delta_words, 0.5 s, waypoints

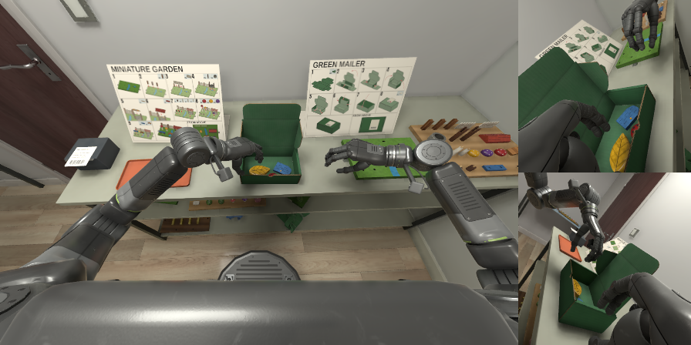R 245 459 324, -47 87 17, -81 -50 30, 36, tips 14 21 124, 24 73 126, 6 72 125, -10 40 66, -22 39 60. L -30 465 332, 20 98 8, -75 20 -63, 55, tips 15 -12 124, 23 -81 125, 6 -81 125, -10 -40 66, -22 -39 59. Base. Head 0 55. Camera 1383, 0 84 55, 100 0 0

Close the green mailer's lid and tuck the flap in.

R left 1 tipaway 0 open 1t500501500m500500500r500500500l500500500 L left 52 down 10 away 3 tipaway 5 cw 20 tipright 7 close 1t500500500m500500500r500500500l500500500 B500500500
